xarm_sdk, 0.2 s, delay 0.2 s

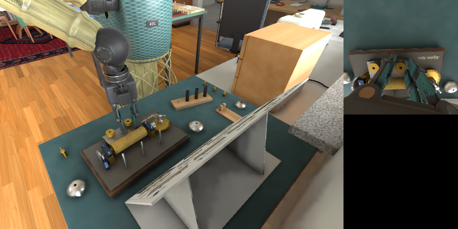R 623 -282 76, 0 1 -100, 7 100 1, 31. Base. Camera 1069 -358 470, -67 35 -65, 47 88 -1
arm.set_servo_cartesian([622.6, -281.7, 76.5, 179.6, 0.1, 175.7])
arm.set_gripper_position(239)
base.move(0.0, 0.0, 0.0)

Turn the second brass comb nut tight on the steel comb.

arm.set_servo_cartesian([623.2, -282.1, 76.6, 179.5, 0.2, 178.8])
arm.set_gripper_position(110)
